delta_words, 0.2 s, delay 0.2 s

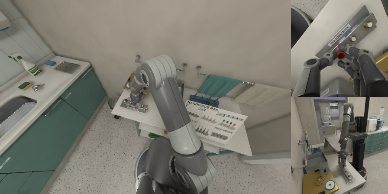R -87 815 494, -5 100 9, -43 -10 90, 21, tips 0 -18 174, 30 4 173, 0 26 179, -30 5 173. Base. Camera 904, 0 82 57, 100 0 0

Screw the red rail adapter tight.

R left 2 up 1 cw 15 close 15t500521490i500500500m500473491r500500500 B500500500
